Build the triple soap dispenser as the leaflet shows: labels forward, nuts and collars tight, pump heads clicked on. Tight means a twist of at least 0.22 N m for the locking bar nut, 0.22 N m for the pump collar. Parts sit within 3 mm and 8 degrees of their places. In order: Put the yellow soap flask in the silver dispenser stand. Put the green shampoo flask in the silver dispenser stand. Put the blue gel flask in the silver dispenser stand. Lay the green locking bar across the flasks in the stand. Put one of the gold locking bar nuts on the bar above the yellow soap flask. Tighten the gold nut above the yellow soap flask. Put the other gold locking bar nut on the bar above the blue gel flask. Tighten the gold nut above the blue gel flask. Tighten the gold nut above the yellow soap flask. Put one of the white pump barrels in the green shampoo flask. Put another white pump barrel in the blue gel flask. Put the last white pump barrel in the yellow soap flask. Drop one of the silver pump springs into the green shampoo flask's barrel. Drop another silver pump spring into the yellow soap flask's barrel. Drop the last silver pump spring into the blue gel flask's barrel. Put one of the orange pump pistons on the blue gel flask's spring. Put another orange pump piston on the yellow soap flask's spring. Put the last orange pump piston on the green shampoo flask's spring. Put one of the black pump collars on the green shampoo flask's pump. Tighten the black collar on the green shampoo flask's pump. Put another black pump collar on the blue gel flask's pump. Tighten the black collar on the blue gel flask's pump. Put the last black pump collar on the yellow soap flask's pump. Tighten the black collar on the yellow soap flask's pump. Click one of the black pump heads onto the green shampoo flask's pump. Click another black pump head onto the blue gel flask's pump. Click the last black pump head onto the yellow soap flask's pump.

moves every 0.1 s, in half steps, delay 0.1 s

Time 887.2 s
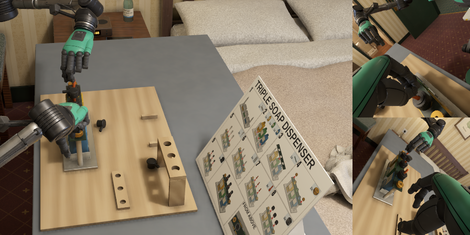C535 R445676477507596527496473596049t514506626i521591628m505551607r490541566l479539559e383663395 L432683559491597475516526595000t516453623i524447625m506449624r490460563l479461557e368657626

Ri498511497m500496477 Ll500500498
Ri498505499m501498492 Lr500499497l500500498
Rm500500495 Lt501487494l500500498
Rt500501500i499499500 Lm499505497
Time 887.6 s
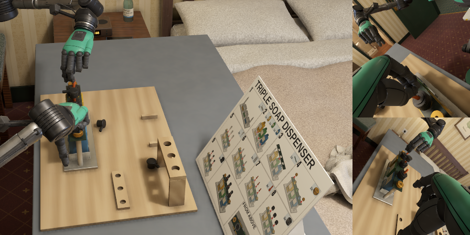C535 R445676477507596527496473596071t515488623i516605624m506543577r490541566l479539559e383663395 L432683559491597475516526595000t516453623i524447625m506449624r490459559l479460554e368657626

R501502507499500502500t500506502i499494502m500501498 L499494502t500492495i499505497m499502498
R503504520498502504500t500511501i500489502 L498484504t499505499i500497499m499494500r500501503l501500502
R507508539496504507500t500515501i500485501 L495478513498494499500t499516501i502489501m500487502r500501506l500501505
R508512558494504512500i500488500 L490474529499488497500t499518502i502488502m500487503
